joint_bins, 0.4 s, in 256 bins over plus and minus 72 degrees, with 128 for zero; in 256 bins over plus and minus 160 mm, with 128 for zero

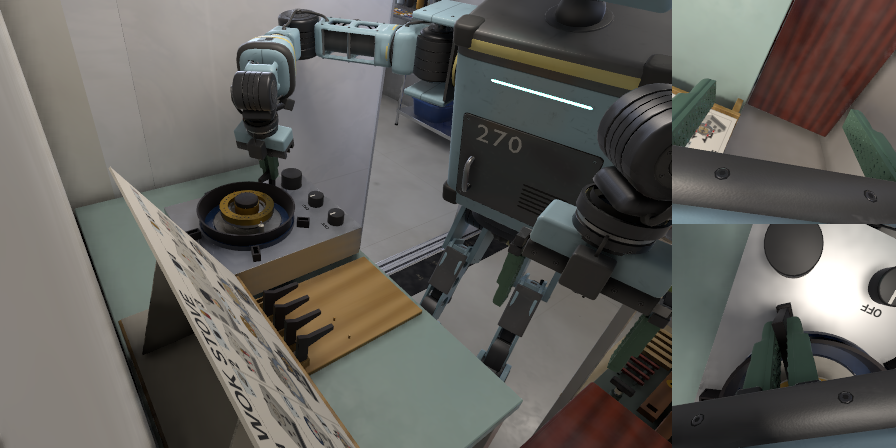R joints 103 78 -91 113 89 -98 14, 359 -438 949, -25 -10 -96, -37 93 0, 8. L joints 124 36 -92 91 101 -96 55, 520 192 1098, 0 0 -100, 0 100 0, 110. Torso joints 462. Base. Camera 912 192 1426, -64 -50 -59, -66 75 8

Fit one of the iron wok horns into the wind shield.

127 128 128 128 127 129 128 1 128 128 128 128 128 128 128 255 128 128 128 128
